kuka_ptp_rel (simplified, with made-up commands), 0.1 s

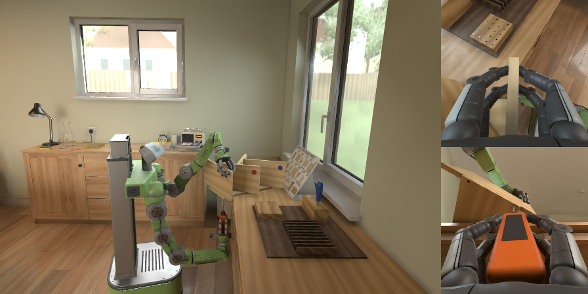R joints -2 9 7 71 -143 -115 -70, 487 -177 591, 0 2 100, -27 -96 2, 34, tips 18 -25 144, 18 25 144, -18 26 145, -18 -24 145. L joints -36 89 43 15 83 -145 126, 498 -235 901, 18 -63 -76, -97 -26 -1, 8, tips 19 10 145, 18 -13 146, -18 -13 145, -18 10 145. Torso joints 129. Base. Camera 74 -1603 1362, 26 94 -20, 97 -26 1

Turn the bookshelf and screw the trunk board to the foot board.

R: GRIP(19.8)
L: GRIP(0.0)
